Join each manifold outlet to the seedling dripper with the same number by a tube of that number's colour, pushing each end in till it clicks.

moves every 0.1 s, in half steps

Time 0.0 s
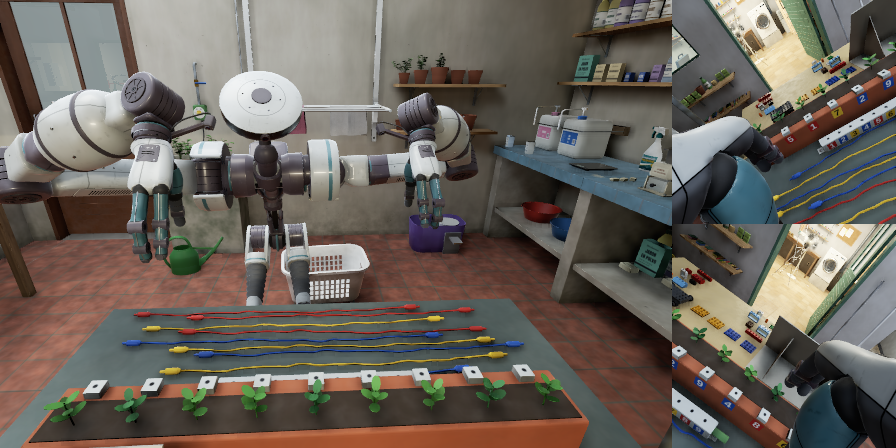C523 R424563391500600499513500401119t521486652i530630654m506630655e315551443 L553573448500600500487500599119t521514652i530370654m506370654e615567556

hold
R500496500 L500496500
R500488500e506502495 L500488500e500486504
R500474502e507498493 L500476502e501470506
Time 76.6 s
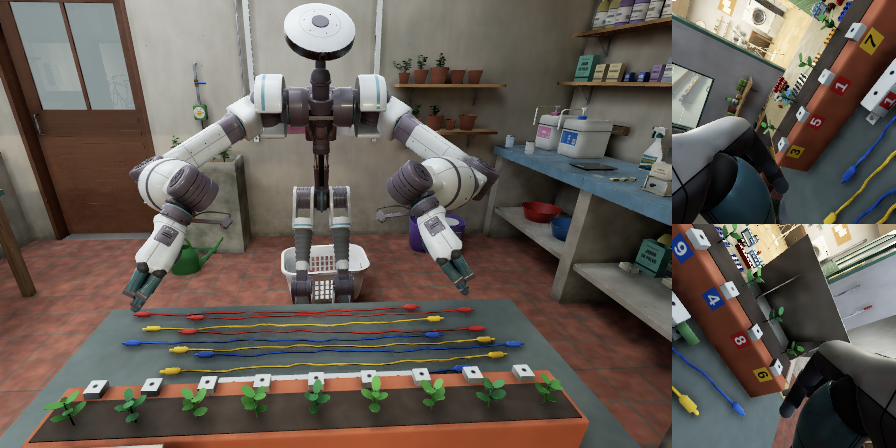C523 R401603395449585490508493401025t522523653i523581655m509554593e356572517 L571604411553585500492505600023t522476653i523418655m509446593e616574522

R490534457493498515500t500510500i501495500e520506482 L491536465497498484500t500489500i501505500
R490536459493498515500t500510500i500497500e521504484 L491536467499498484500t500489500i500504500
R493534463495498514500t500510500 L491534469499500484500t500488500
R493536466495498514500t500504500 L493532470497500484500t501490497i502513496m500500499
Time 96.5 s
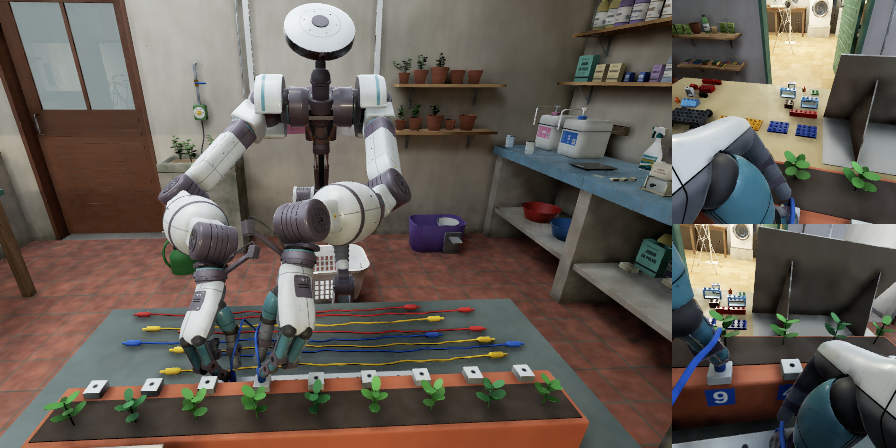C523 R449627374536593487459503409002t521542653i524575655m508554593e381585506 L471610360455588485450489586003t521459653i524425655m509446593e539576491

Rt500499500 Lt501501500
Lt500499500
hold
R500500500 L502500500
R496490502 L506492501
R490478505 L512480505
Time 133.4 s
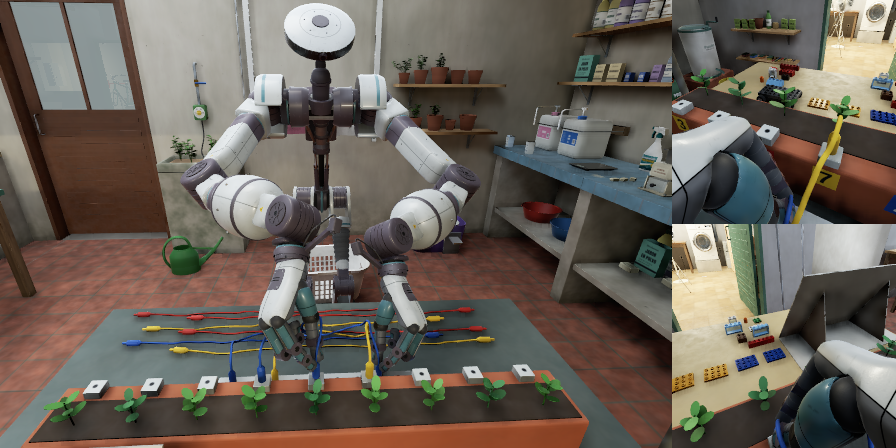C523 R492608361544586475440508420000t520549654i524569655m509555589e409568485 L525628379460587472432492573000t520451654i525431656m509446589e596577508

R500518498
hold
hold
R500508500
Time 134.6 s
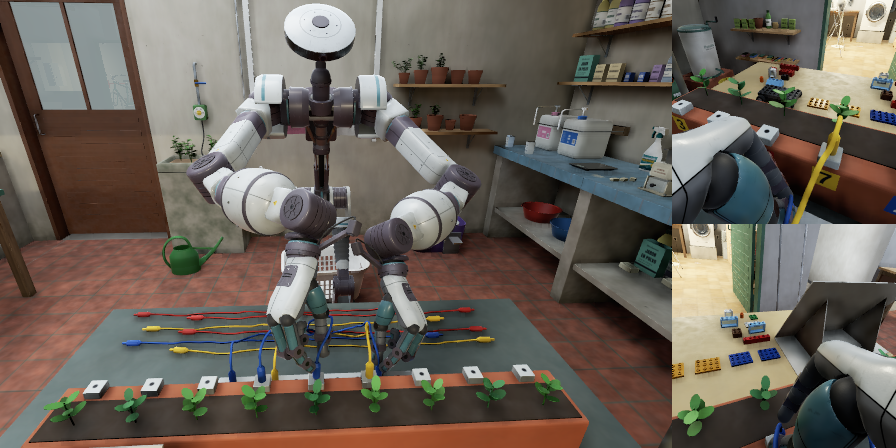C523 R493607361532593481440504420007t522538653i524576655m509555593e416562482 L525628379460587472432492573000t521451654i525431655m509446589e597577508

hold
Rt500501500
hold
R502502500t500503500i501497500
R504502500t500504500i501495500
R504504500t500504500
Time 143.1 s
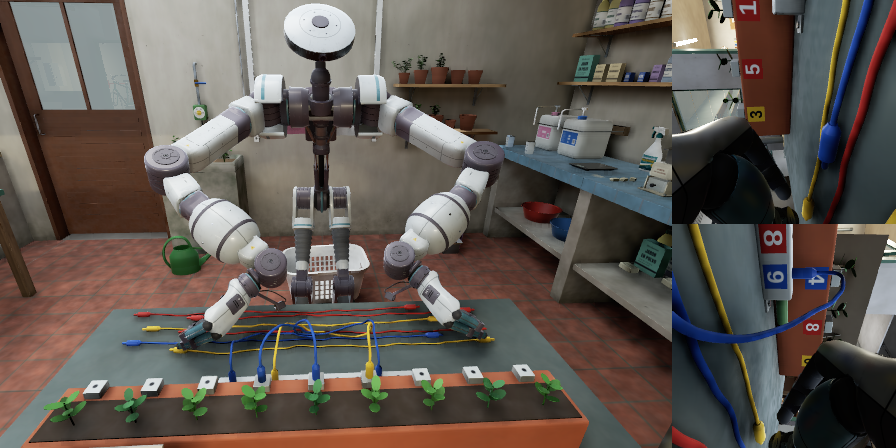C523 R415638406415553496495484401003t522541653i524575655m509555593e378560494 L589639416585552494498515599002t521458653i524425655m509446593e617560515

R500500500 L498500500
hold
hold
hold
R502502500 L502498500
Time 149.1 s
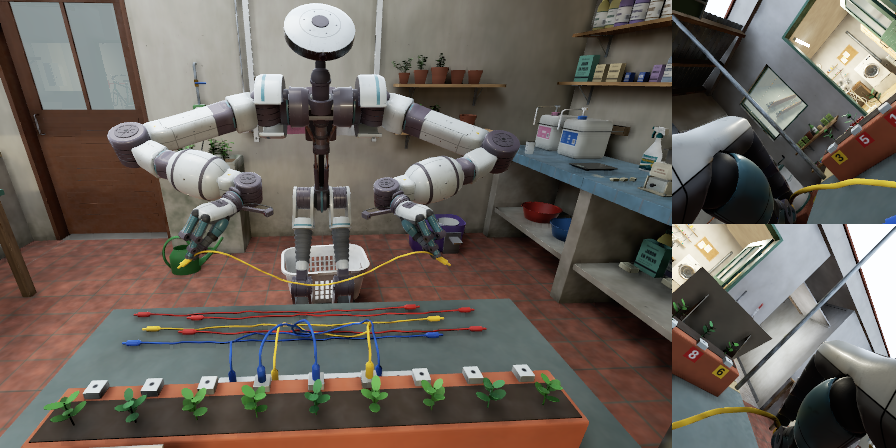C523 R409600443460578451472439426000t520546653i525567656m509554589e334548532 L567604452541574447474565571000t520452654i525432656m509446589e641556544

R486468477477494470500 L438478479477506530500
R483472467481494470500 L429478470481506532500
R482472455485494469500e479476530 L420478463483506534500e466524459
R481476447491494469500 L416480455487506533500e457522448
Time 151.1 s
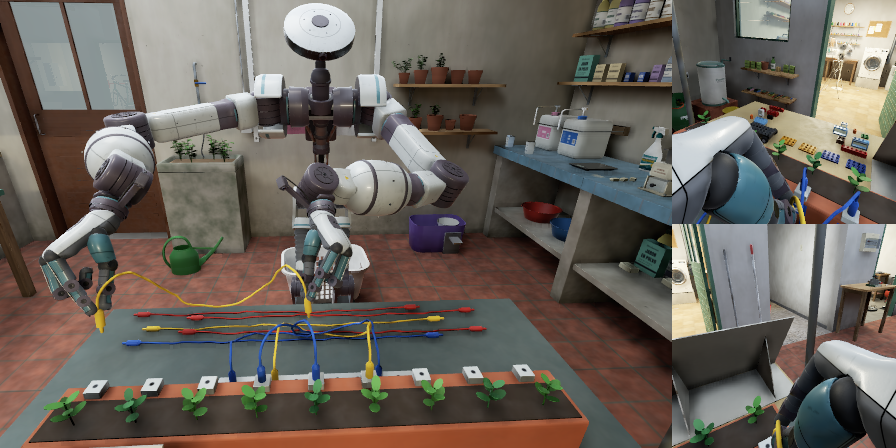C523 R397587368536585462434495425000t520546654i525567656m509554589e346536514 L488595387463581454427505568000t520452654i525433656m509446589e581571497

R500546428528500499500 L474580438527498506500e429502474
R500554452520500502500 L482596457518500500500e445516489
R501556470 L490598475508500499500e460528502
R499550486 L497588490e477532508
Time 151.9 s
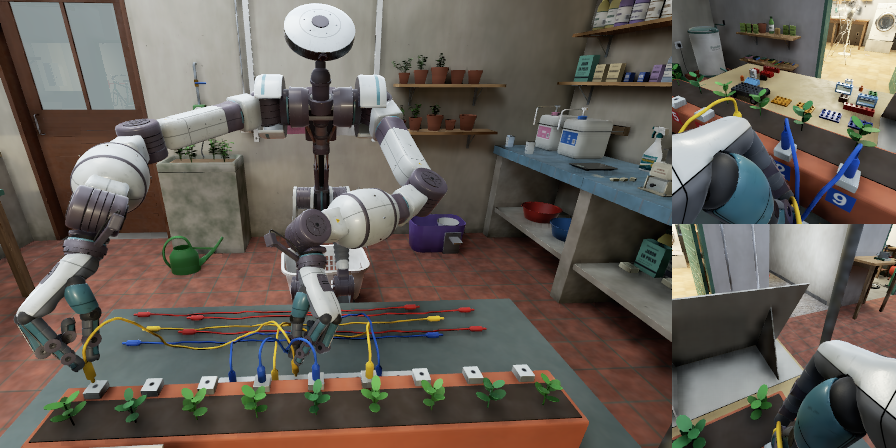C523 R396603356537589474433506426000t520546654i525567656m509554589e360541501 L483623378461586466426494567000t520452654i525433656m509446589e567577495

hold
L500502502
hold
hold
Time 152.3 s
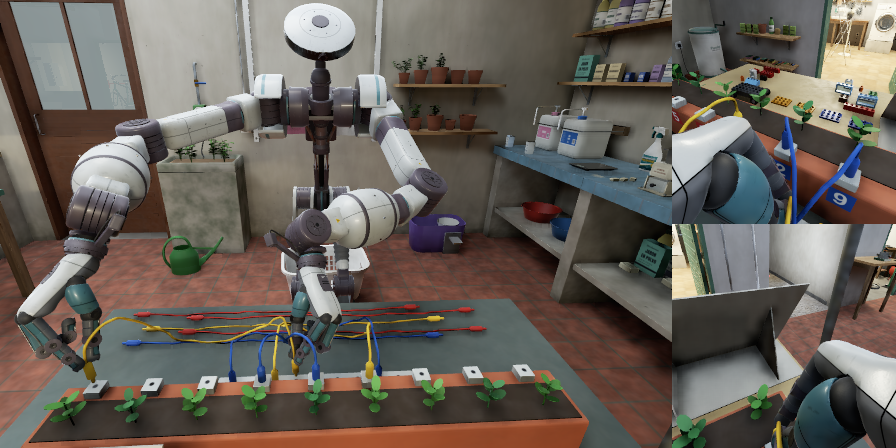C523 R397603356537589474433506426000t520546654i525567656m509554589e360541501 L483623378462586466426494567000t520452654i525433656m509446589e567577495

hold
L500500500
hold
hold
hold
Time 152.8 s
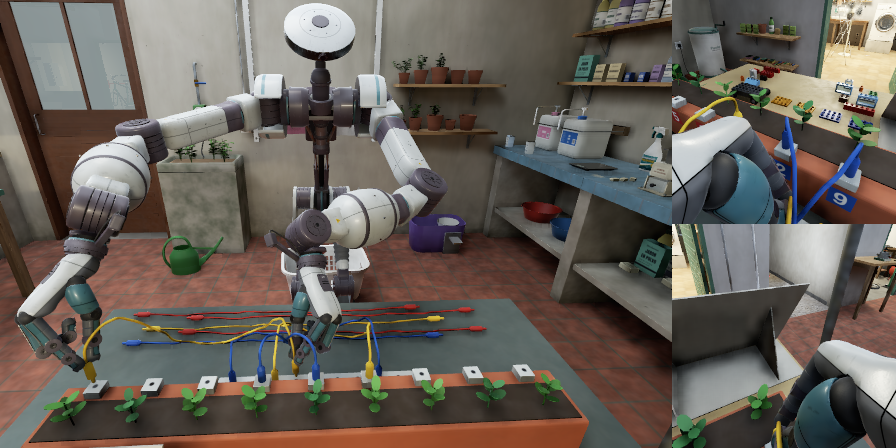C523 R397603356537589474433506426000t520546654i525567656m509554589e360541501 L483623378462586466426494567000t520452654i525433656m509446589e567577495

R500506500 L500508498498500500500
R500512502 L502514498496500502500
R500518502 L502518498
R500514500 L502514498
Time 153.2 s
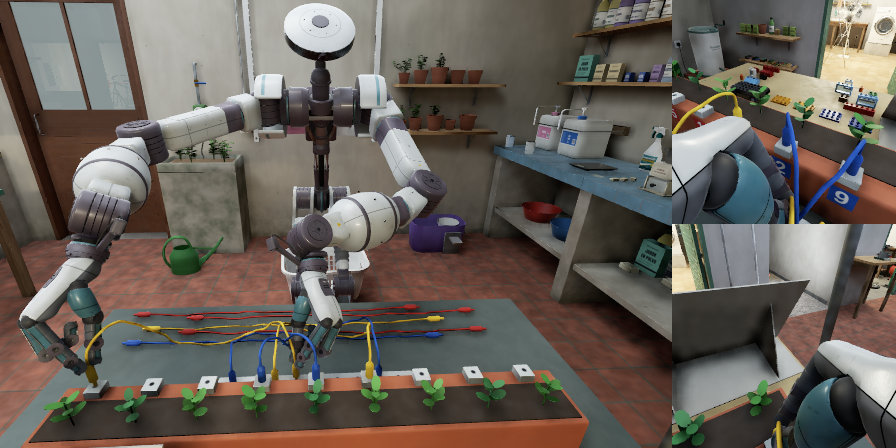C523 R397605356537589474433506426000t520546654i525567656m509554589e360542501 L484625377461585464426494567000t520452654i525433656m509446589e567579496

R500512500 L500512500
R500510500 L500512502
R500510500
hold
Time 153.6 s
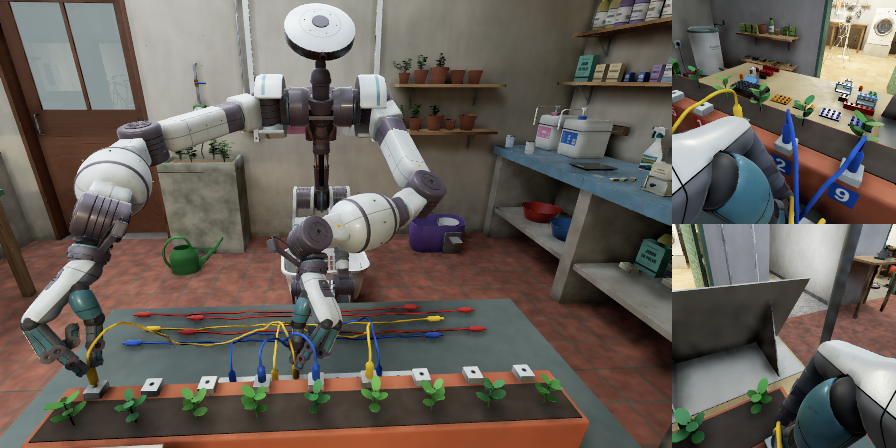C523 R397606356537589474433506426000t520546654i525567656m509554589e361542501 L484626378461585464426494567000t520452654i525433656m509446589e567579497

hold
R498512496 L500512496
R496516496 L502516496
R498520498 L502520496
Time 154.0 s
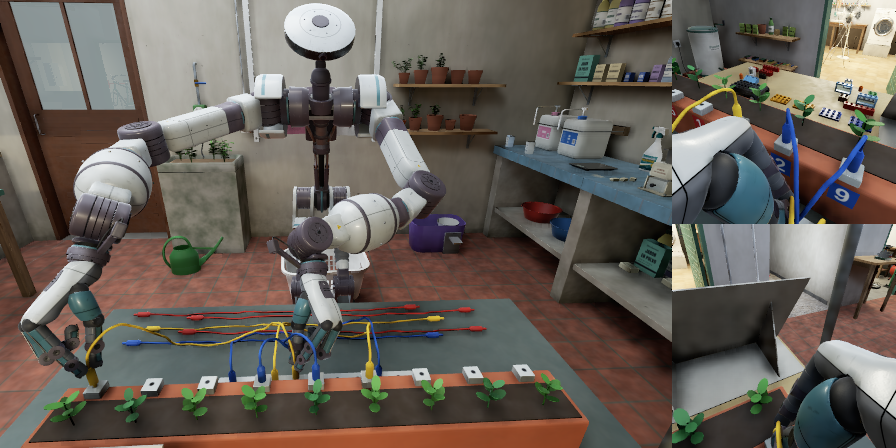C523 R397607356537589474434505426000t520546654i525567656m509554589e361543501 L484626377460584464426494568000t520452654i525433656m509446589e567580497

R498522498 L502522496
hold
hold
hold
hold
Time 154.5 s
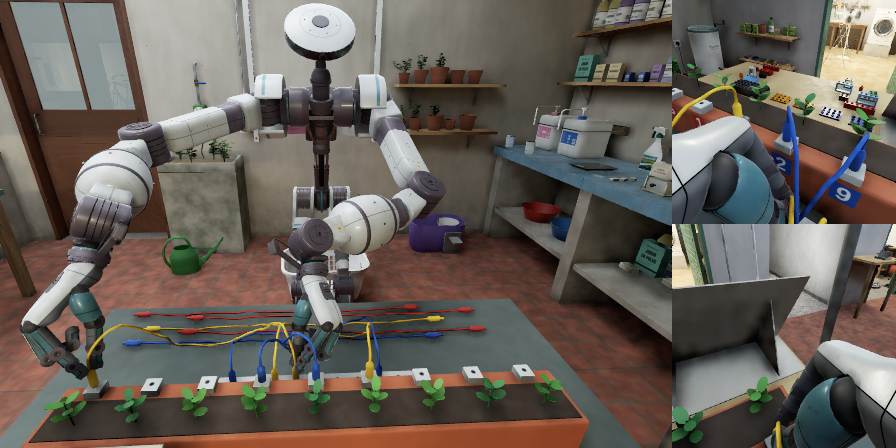C523 R397608356537589474433505426000t520546654i525567656m509554589e361543501 L484627377460584464426494567000t520452654i525433656m509446589e566580497

R498518496 L498518496
R498520496 L498520496
R498526496 L500526496
R498532496 L500530496
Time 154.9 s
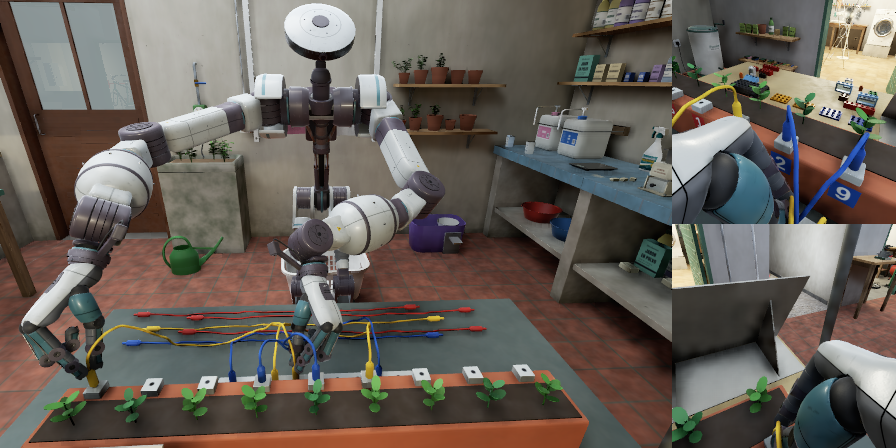C523 R396608356537589473433505426000t521546654i525567656m509554589e361544500 L484628377460584463426494568000t520452654i525433656m509446589e566580497

R499536494 L499536494
R499542494 L499542494e494506501
R497548494 L501546492
R495550494 L501546492
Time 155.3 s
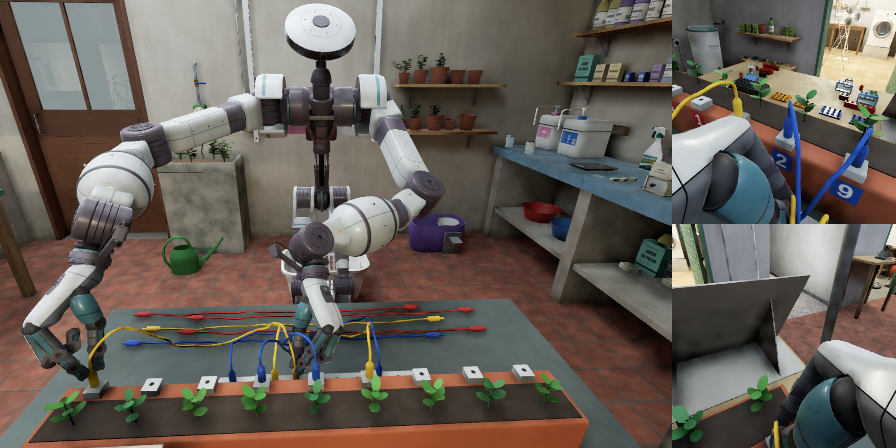C523 R397609356537589473434505425000t522545654i525566655m509554589e362545500 L484629377460584463426495568000t522453654i525434656m509446589e566581497

R495550494 L499542492
R499538490 L497538490
R501524492 L495522492
R501508494 L495506492
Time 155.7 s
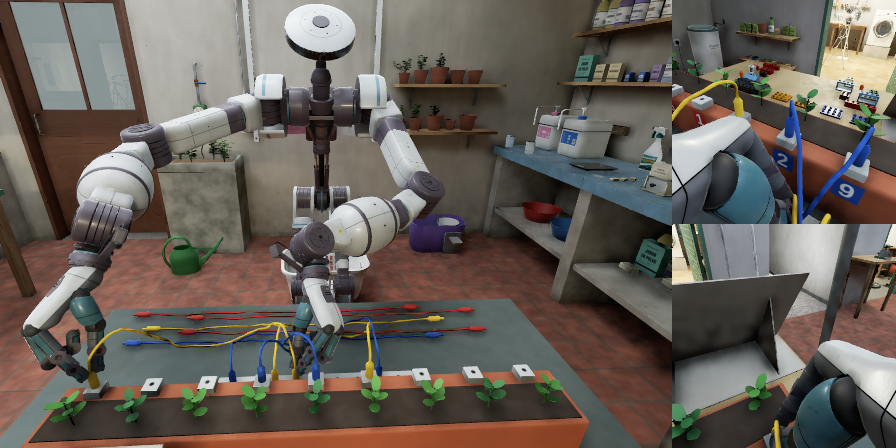C523 R396610356537589473433505426000t522545654i525567656m509554589e362545500 L484629378460584463426495568000t523453654i525433656m509446589e566581497

R502500496e496486500 L493498495
R502494496 L494494497
R502494498 L496494496
hold
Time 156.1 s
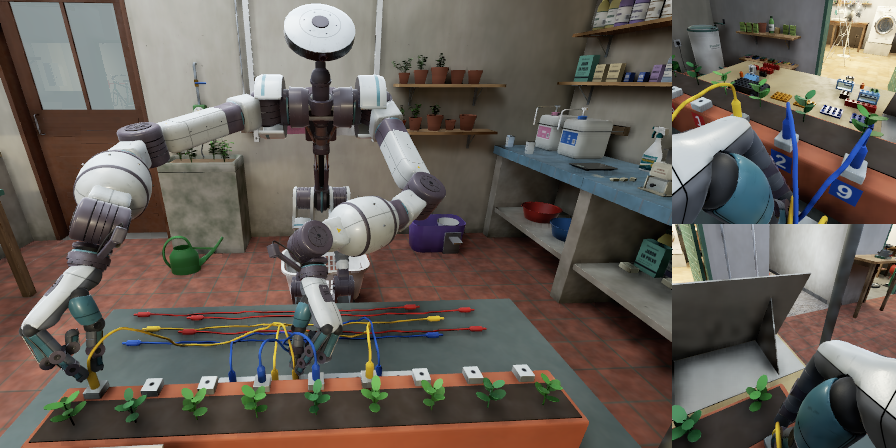C523 R396609356537589474433506426000t520545654i525566655m509554589e361543500 L484629377461585464426494567000t521452654i525433656m509446589e566581497

hold
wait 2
Rt502505499i500497499m500500501 Lt502494498i501505498m500500501
Rt502499500i499504500m500500502 Lt502502499i500497499m500500502
Rt502496500i499508500m500500503 Lt501506500i498489501m500500503
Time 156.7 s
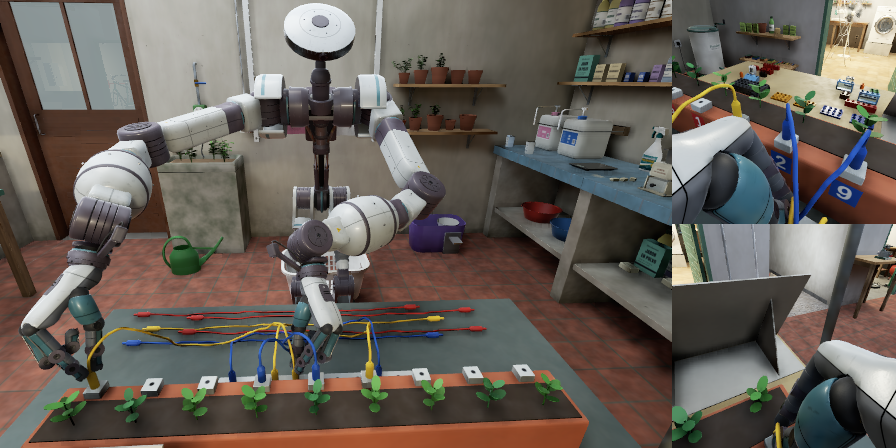C523 R396608356537589474433506426000t519546654i525566655m509554590e361543500 L484628377461585464426494567000t520452654i525434655m509446590e566580497

Rt503496500i499509500m500500503 Lt502507499i498489500m500500503
Rt503496500 Lt502507500i499493499
Ri500503500 Lt501503500i500499499
Rt500499500
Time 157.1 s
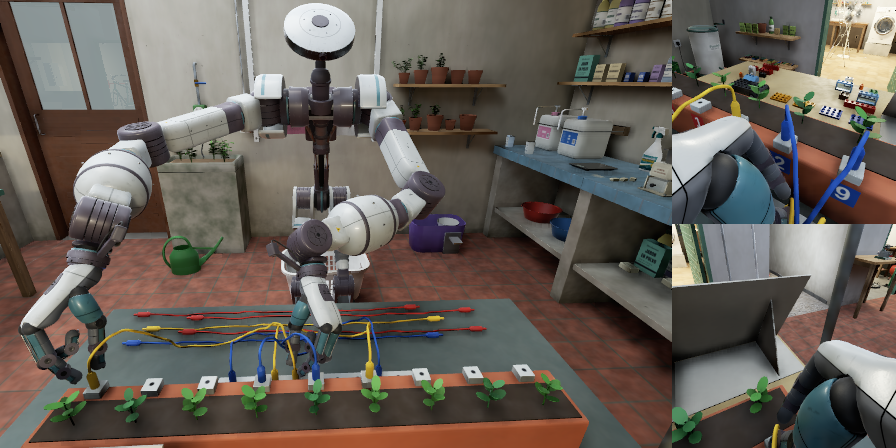C523 R396608356537589474433506426003t522542654i524575655m509554593e361543500 L483628377461585464426494567003t522459653i524425655m509446593e566580497

hold
Lt500499500
R498500502t500501500 L500500502
R494492505 L505492506
R491480507 L511480509
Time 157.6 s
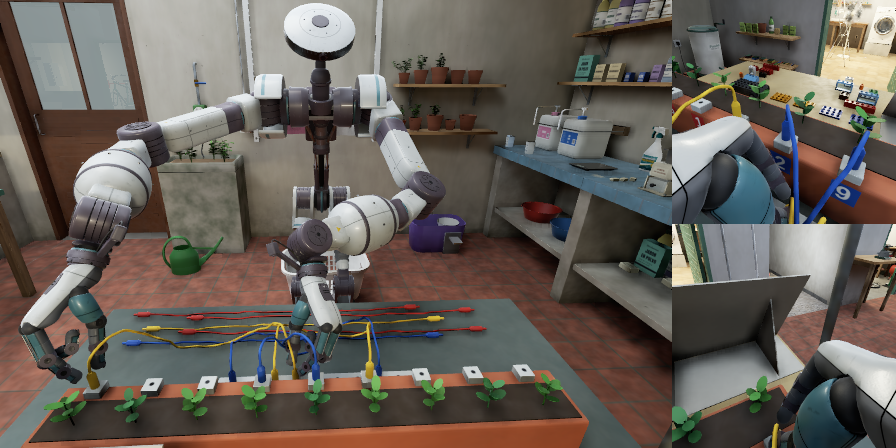C523 R396608356537589474433506426003t522542654i524575655m509554593e361543501 L484627377461585464426494567003t522458653i524425655m509446593e567580497

R483460516 L522464516e534486501
R478446524500500502500 L530450525502500498500e546480502
R477444532503496514500 L543442530505504490500e548470500
R483454538506490526500 L545444532508508479500e544460496
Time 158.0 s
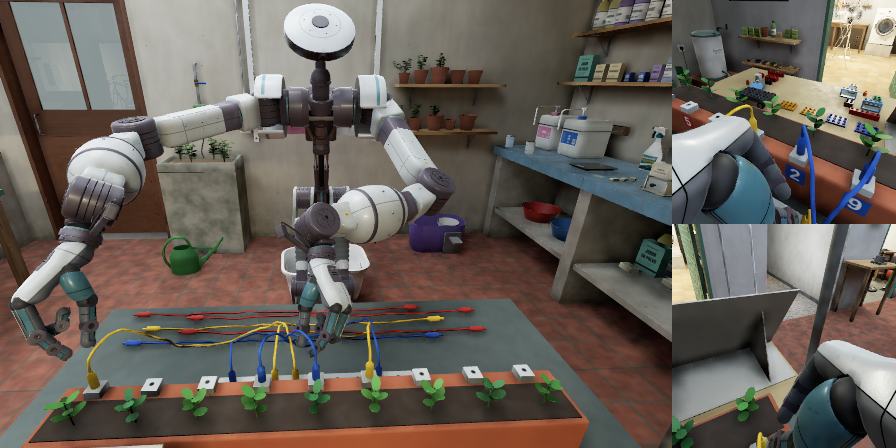C523 R392599359535590474433505426002t522542653i524575655m509554593e355538505 L488619381462585465426495567003t522458653i524425655m509446593e575576497

R487464539509486533500 L549450530511512471500
R492480543511486535500 L551460532513512467500
R492488545509486535500 L553466531513512465500
R494492547509486535500e483476514 L555470531513512465500
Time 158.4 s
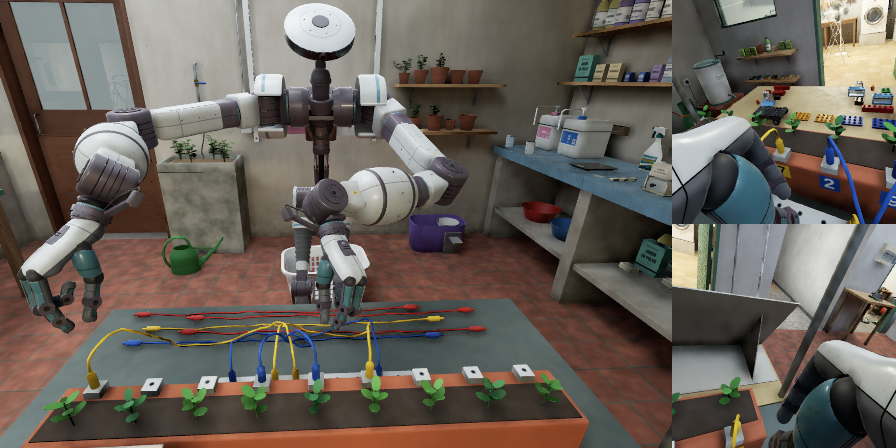C523 R389593369512598482442493419002t522542653i524575655m509554593e351532508 L501609389480595474432506573003t522458653i524425655m509446593e583568496

R497500551509486535500e485478511 L557474533513514465500e534454497
R499504550509486535500e487482511 L561478533513514465500e536454499
R501512552509486535500e489488511 L561482533513512465500e534458501
R501520552511486535500 L561492533515512465500e530468503
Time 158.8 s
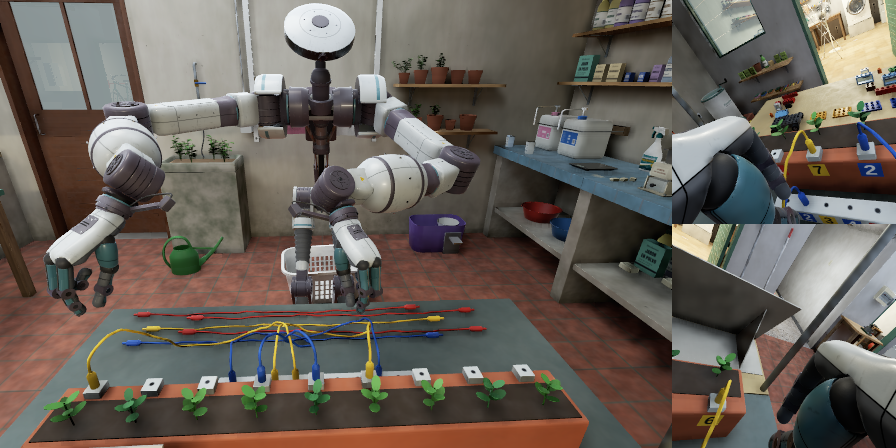C523 R387593380489599487453484413002t522542653i524575655m509554593e348529511 L514605396502598483442515580003t522458653i524425655m509446593e590559496

R499522552509486535500 L561494533513512467500e531470507
R499526552509486533500 L561498533513512467500e531472509
R501534552509486533500 L559506533513512465500e529474507
R502538550509486535500 L557510533513512465500
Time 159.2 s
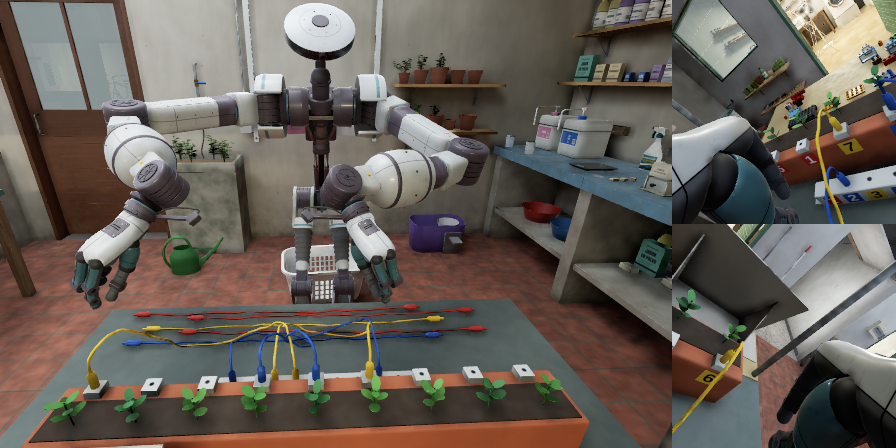C523 R386598390469594490465479409002t522542653i524575655m509554593e346528513 L526604402522597489453520586003t522458653i524425655m509446593e597553498

R500540546509488535500 L557516531513512467500
R500542546509488535500 L555518529513512467500
R502548544509488535500 L553526527513512467500
R502552542509486535500e511512491 L551530528511512467500e517486507
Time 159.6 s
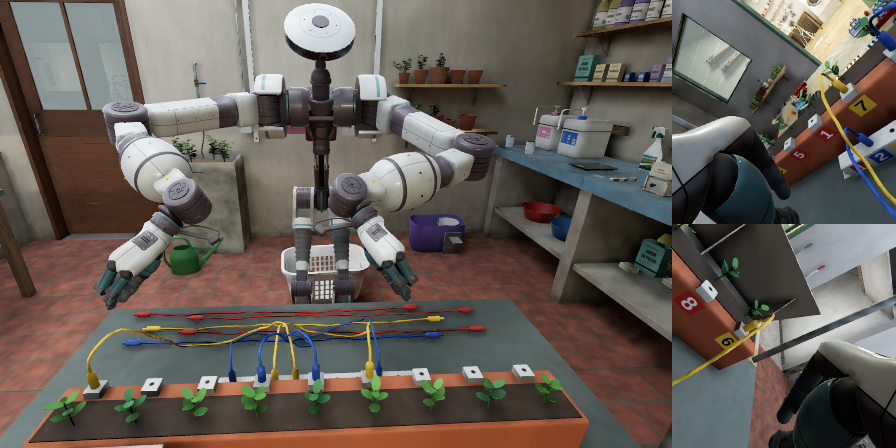C523 R385607401444582492481477405002t522542653i524575655m509554593e346531513 L540607410547588495467523592003t522458653i524425655m509446593e602551500

R501556536509486535500e515512487 L547536528511512467500
R501560534509486535500e517516484 L543540526511512465500
R501566532509488535500e522526480 L538548523513512465500
R500570526509488533500e524530480 L536552521513512467500
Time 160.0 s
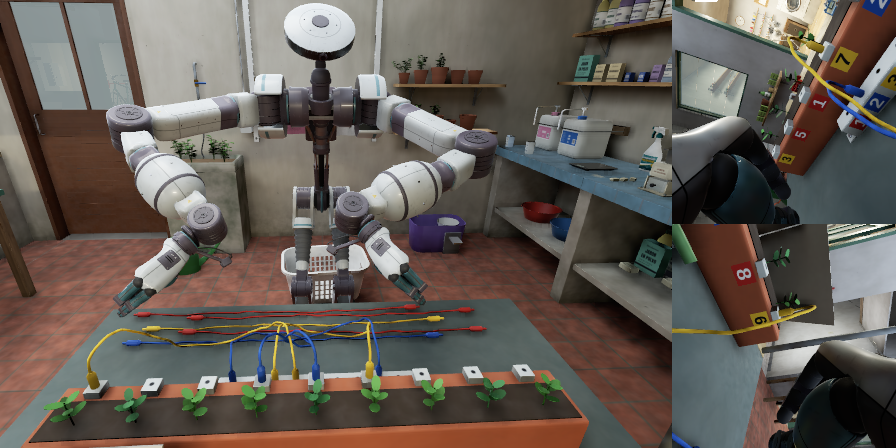C523 R385617408428569490494480402002t522542653i524575655m509554593e349534510 L549614415564576496480522595003t522458653i524425655m509446593e604549501

R500576520507488530500e528532477 L530554517513512467500
R498584518506490526500e530538477 L526562518511512467500
R499578512503494516500e526538482 L520574516509510471500
R498560504503498506500 L517576511508508477500
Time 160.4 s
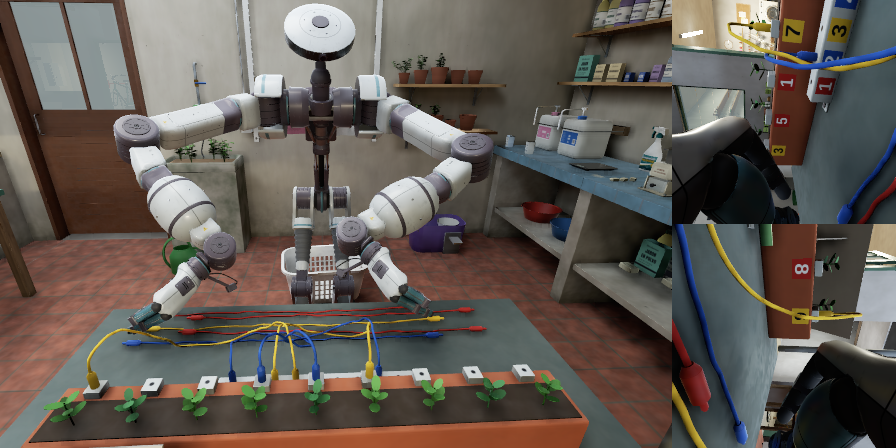C523 R384634412416553487506484401002t522542653i524575655m509554593e355542506 L556627419582557495494517598003t522458653i524425655m509446593e601553500

R500534502 L511572507505506486500
L507562505
L502534502e490514501
R500498500
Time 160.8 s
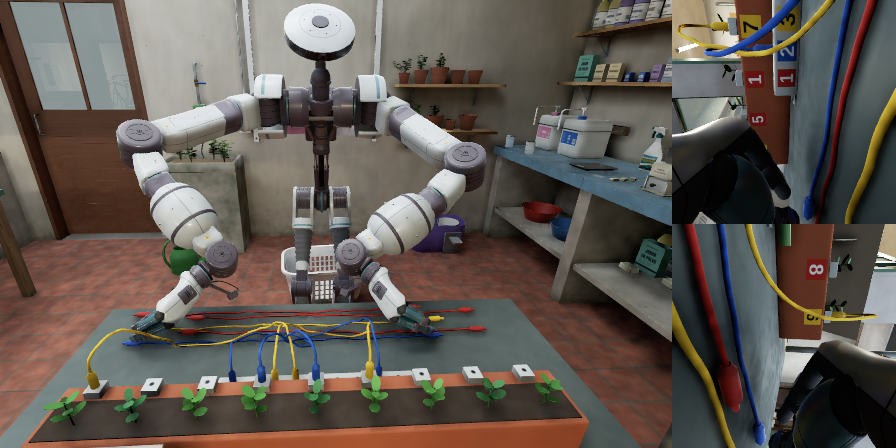C523 R384638412416553487506485401002t522542653i524575655m509554593e356544505 L558639420585552495497515599003t522458653i524425655m509446593e598559500

L498500500
hold
hold
hold
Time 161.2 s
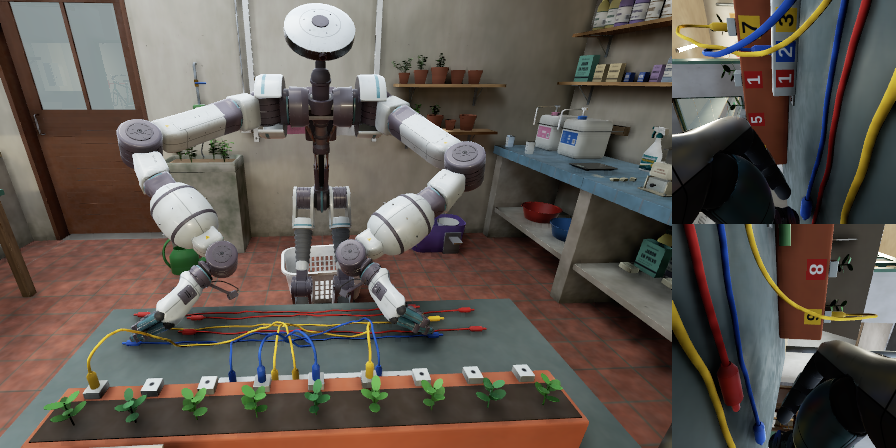C523 R384638412416553487506485401002t522542653i524575655m509554593e356544505 L558639420585552494497515599003t522458653i524425655m509446593e598558500

L500498498
L500496498
hold
hold
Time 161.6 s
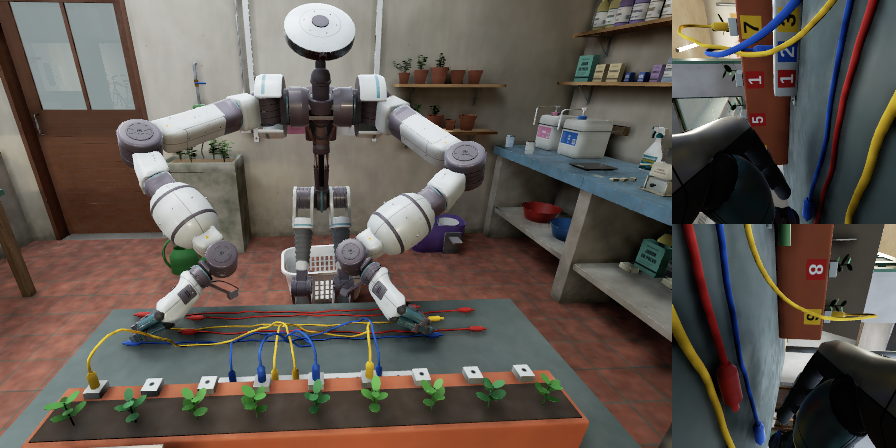C523 R384638412416553487506485401002t522542653i524575655m509554593e356544505 L558639420585552494497515599003t522458653i524425655m509446593e598558500

hold
R504518500 L496518496
R508534499500498500500 L493534493
R506532499 L493532493
L497512492
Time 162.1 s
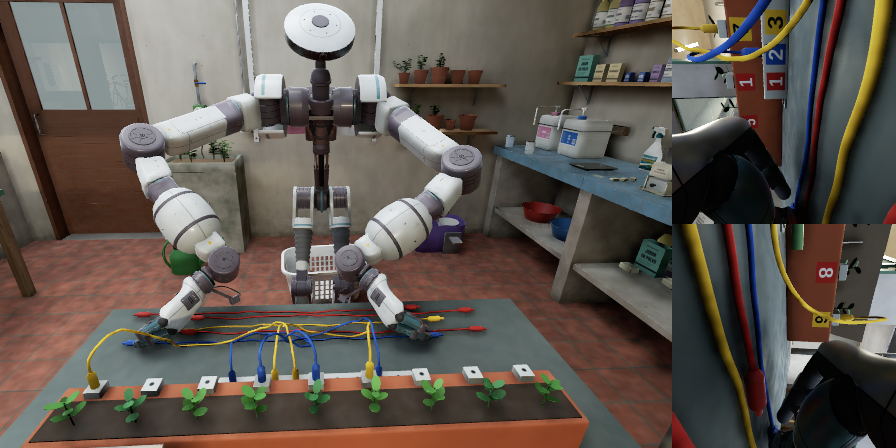C523 R385643412416553487507485401002t522542653i524575655m509554593e358547504 L557644419585552495497515599003t522458653i524425655m509446593e595561500

R500498500 L500504496
L500508498
R500510502 L500512500
R500518500 L500512498
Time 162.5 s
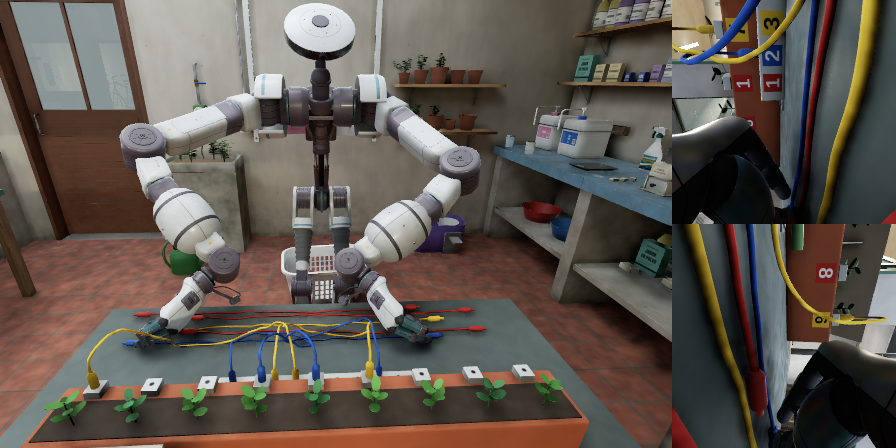C523 R385643412416553486507485401002t522542653i524575655m509554593e358547504 L557645418585552494497515599003t520458653i524425655m509446593e595562500

R500516500 Lt501500500
R500508498 Lt503500500
Lt504500500
Rt503499500 Lt505500500
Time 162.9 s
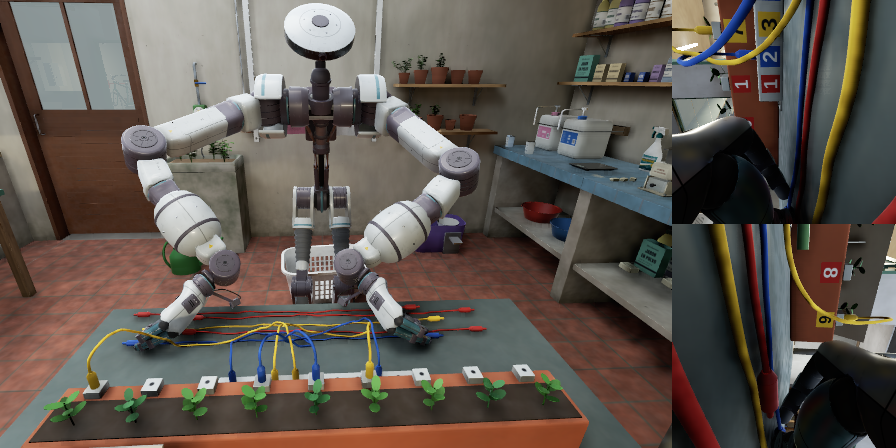C523 R385645412416553487506485401002t519542653i524575655m509554593e359548504 L557645418585552494497515599002t518458653i524425655m509446593e594563500

Lt506500501
Rt503502500i500498500 L504506498500500500500t505499501i500501500
R500506500t503505500i500495500 Lt504496500i501505500
R500508500i500495500 L504508500t503495500
Rt503505500i501494500 Lt503494500i500505500
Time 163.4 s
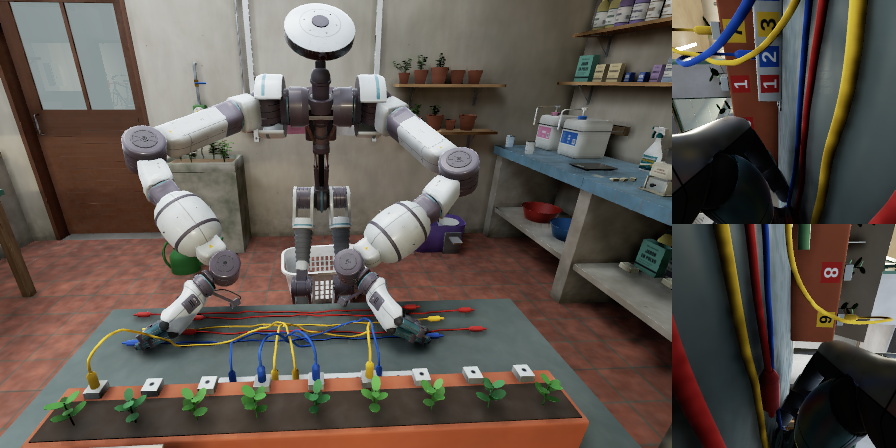C523 R385645412416553486506485401000t518545653i524572656m509554593e359549504 L557646418585552495497514599000t518456653i524429655m509446593e594563500

Rt503505500i501493500 Li501505500
Rt503505500i501495500 Lt503495500i500505500
Rt503506498i501492497m500500499 Lt503493498i501507498m500500499
R498500498t504508498i502490497m500500498 L504498498t503492498i501508498m500500498e502490498
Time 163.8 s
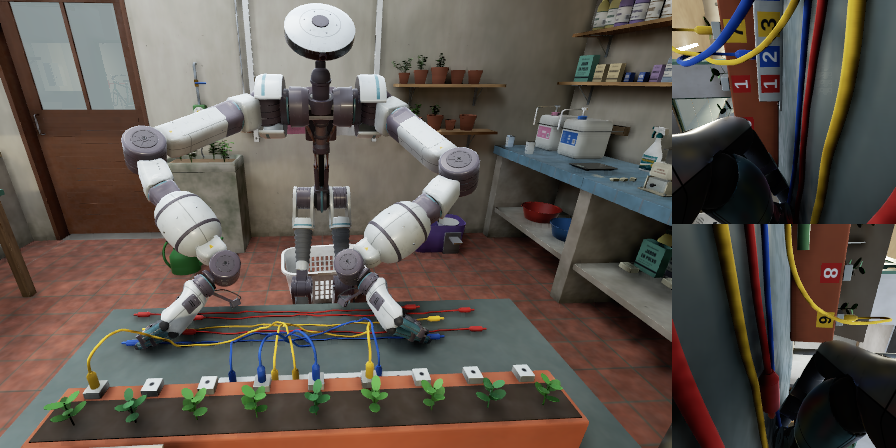C523 R385645412416553486506485401000t519547653i524570656m509554593e359549504 L557646418585552494497515599000t519453653i524431656m509446593e594563500

R498490498i502489497m500500497 L504486498t503492498i501508497m500500497e506484497
R500472500t503508498 L502468498e512480497
R500460502m500500498e488474503 L502460502e514478499
R498468502 L502470502m500500499
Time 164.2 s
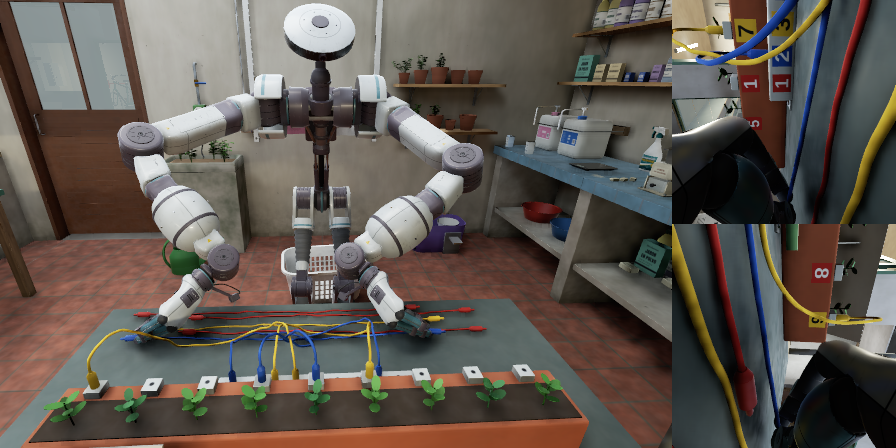C523 R385640412416553486507485401000t520546654i525567656m509554590e357546505 L557640418585552494498515599000t519452653i524431655m509446590e596559499

Rm500500498 Lm500500498
hold
hold
hold
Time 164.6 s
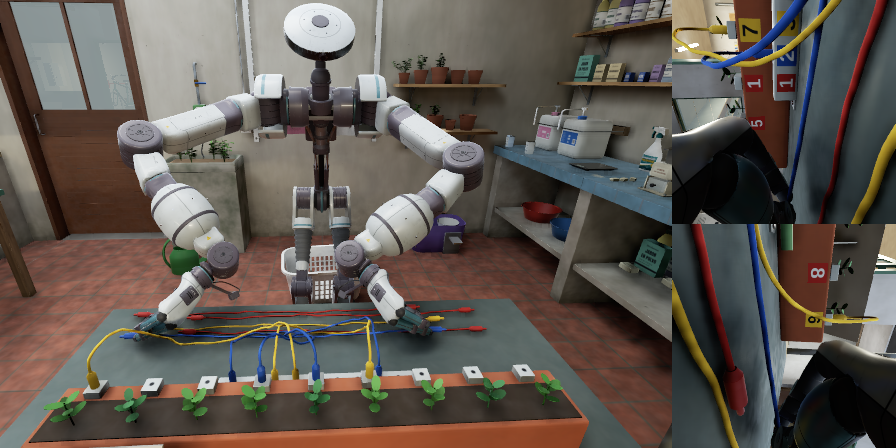C523 R385639412416553486507485401000t520546654i525567656m509554588e356544505 L557639417585552494497515599000t519452653i524431655m509446588e596558499

hold
hold
L500500502
Rm500500501
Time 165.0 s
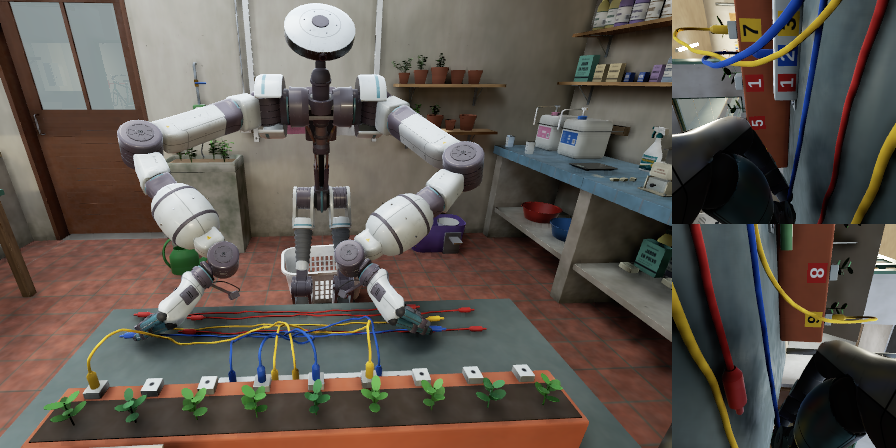C523 R385639412416553486507485401000t520546654i525567656m509554588e356544505 L557639418585552494497515599000t519452653i524431655m509446588e596558499

R500498500 L500498502
R501478508500500498500 L501478508500500502500
R502454518498500496500 L498454520498500504500
R501430536493500489500m500500499e455462534 L496430541493498513500e544468518
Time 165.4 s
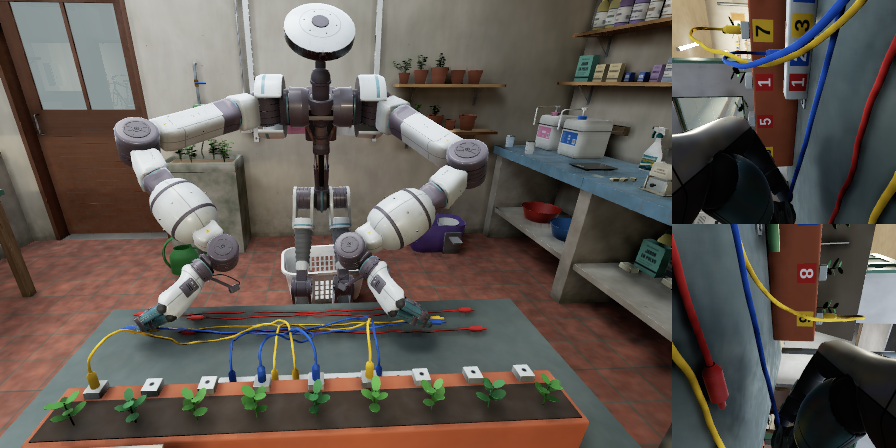C523 R385633414417554486506484402000t520546654i525567656m509554589e354542507 L556633420584554494497516599000t519452653i524431655m509446588e599556500

R501422554488502481500e440460552 L493424561486498519500e559468527
R500428566482502478500e435470564 L494426571476498522500e564476536
R500444572476502476500e438486568 L493444579472498523500e560494541
R500456572472500476500m500500501e442492569 L493458579470498523500e554504541
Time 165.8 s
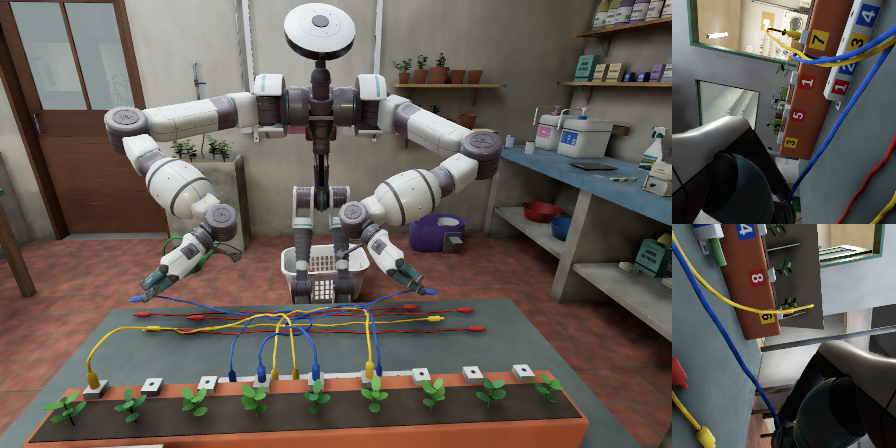C523 R386621426426563479503472404000t520546654i525567656m509554588e341536519 L555621433575564486494529595000t519452653i524431655m509446588e611551507

R500464570470500477500e448498569 L493466577470500523500m500500501e546508542
R504464562472500474500e456498564 L490466569470500523500e540508539
R509462553472500474500 L487466559470500525500e531508533
R512460545474500474500 L484470548470500525500
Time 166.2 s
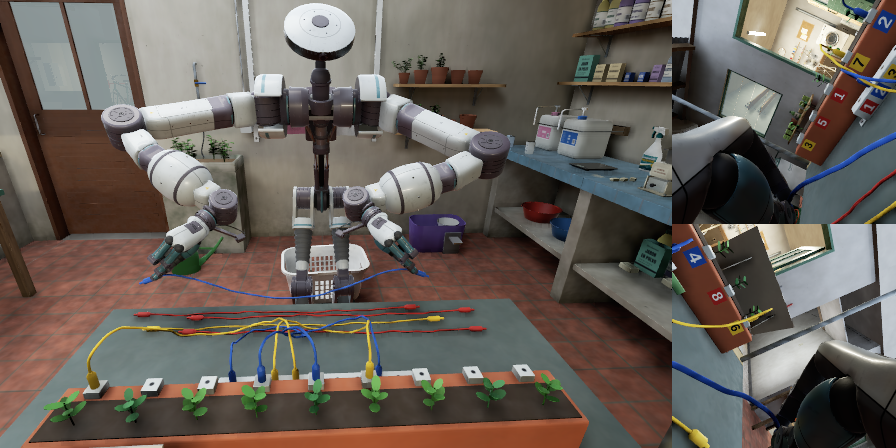C523 R388612439440571463495451413000t520546654i525567656m509554589e332535532 L552613448561572468486549586000t519452653i524431655m509446589e620553515

R515456533474498474500 L483466534470500525500
R518454520473498472500 L480466522470502525500
R521454512473498472500 L477468512472504525500
R524458502475496470500 L478470502474504526500e509506513
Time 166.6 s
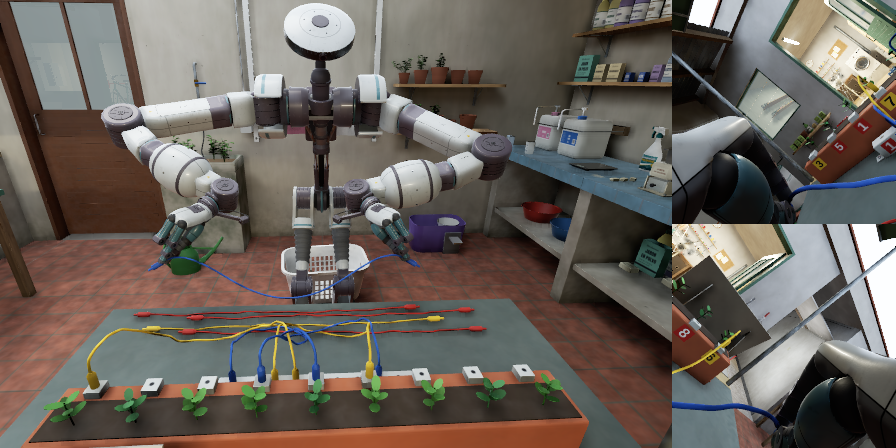C523 R393602443455573449485437423000t520546654i525567656m509554589e327535541 L547606451547574452478562575000t520452653i524431655m509446589e624555520

R526464494477494468500 L479474494474504528500e509504511
R527468486479494468500 L477478486475504530500e507508511
R528470477481494468500 L472480480477506532500e503512510
R537470465483494465500 L467478471481506534500e500510504
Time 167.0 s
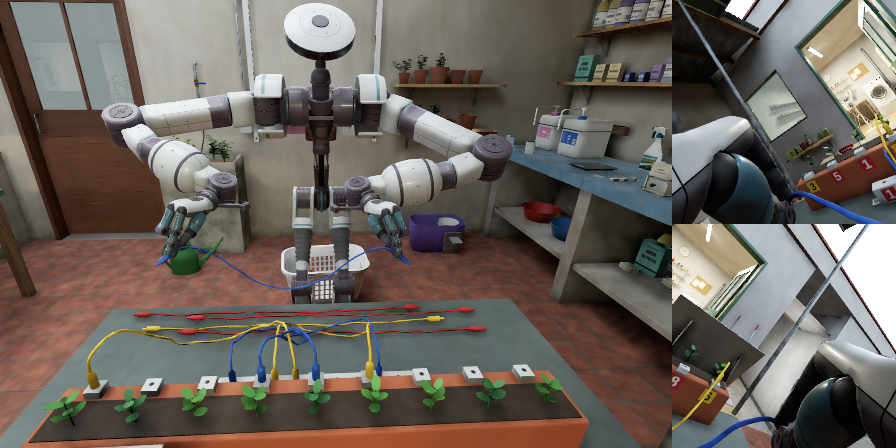C523 R399596439475573437473432432000t520546654i525567656m509554589e325534545 L541601447529573438465568565000t520452653i524431655m509446589e626557522

R544474456487494465500 L463478463485506533500e496510498
R551474441491494463500 L455478452489506535500e489510493
R556476433495496462500 L453480442491506537500e483510487
R559482422497496464500e529500443 L450484434493506535500e476512480
